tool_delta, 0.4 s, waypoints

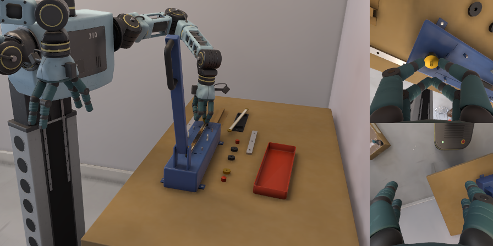R -270 336 854, 0 100 0, 57 0 82, 112, tips 19 -66 131, 19 66 131, -19 66 131, -19 -66 131. L 76 542 1362, -8 100 -2, 23 0 -97, 18, tips 19 17 130, 19 -17 131, -19 -5 126, -19 6 126. Base. Camera 640, 1 38 92, 100 -3 0

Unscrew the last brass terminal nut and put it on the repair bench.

R500500500500500500500 L511516498489500381485t500483493i500526487m500513493r500488493 B500500500
